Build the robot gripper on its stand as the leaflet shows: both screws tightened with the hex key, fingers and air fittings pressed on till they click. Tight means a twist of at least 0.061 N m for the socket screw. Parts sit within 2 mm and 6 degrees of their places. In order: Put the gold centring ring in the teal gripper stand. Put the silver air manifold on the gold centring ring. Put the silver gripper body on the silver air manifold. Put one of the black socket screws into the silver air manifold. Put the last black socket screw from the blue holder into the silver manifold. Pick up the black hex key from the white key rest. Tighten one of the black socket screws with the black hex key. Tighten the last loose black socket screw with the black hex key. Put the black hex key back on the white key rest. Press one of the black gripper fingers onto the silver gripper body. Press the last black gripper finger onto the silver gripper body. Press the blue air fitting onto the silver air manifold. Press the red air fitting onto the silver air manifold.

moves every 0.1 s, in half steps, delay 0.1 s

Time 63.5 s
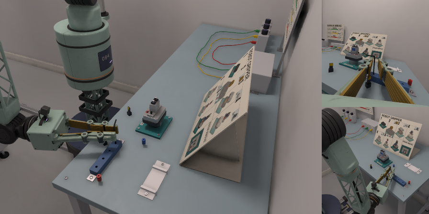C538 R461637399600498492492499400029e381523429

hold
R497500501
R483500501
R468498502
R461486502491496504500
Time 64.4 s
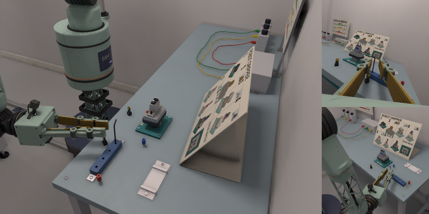C538 R453632400600503497498481402026e374516433

R506476501418460527500
R506480499418456527500
R506484501419454525500
R508484502421452522500
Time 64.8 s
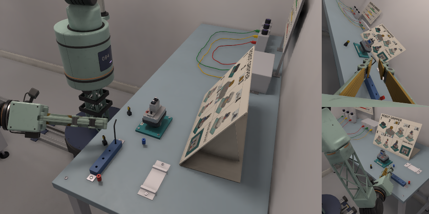C538 R454627400595526515529432432026e381499439

R509486501422448520500
R510488499426444518500
R509488501428442517500
R509490501430438515500
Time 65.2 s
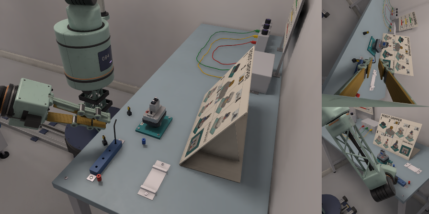C538 R455624400582550526554416494026e391485445

R509488501432436515500
R510492499435432514500
R512492500438428513500
R512492500442426514500
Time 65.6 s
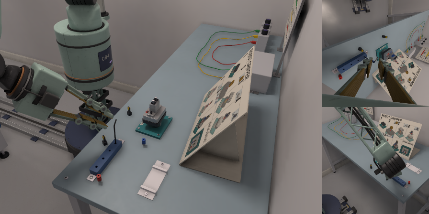C538 R457622400563572530548434558026e403473453

R512492500445424513500
R511494502448422512500
R512494500450420512500
R512494500455418512500
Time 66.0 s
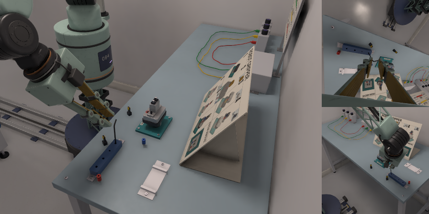C538 R459621400541587526507469595026e415464461

R511496502458416514500
R512496503461414514500
R513496501464412513500
R513500501468412513500
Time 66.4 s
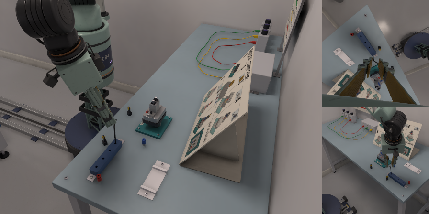C538 R461619399521596516449497586026e426456469

R513500501470412514500
R511504502474414515500
R511506502477420514500
R508510502485440512500
